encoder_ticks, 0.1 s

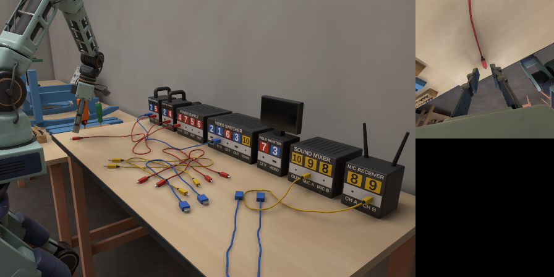R joints -19 31 24 110 4 50 -123, 308 311 57, -29 10 -95, -32 -95 0, 34. Torso joints 315. Base. Camera -68 -1044 415, 58 76 -30, 79 -61 0
1835,2405,2323,3304,2094,2617,647,34,315,0,0,2048

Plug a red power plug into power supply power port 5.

1831,2432,2319,3310,2085,2584,647,34,315,0,0,2048
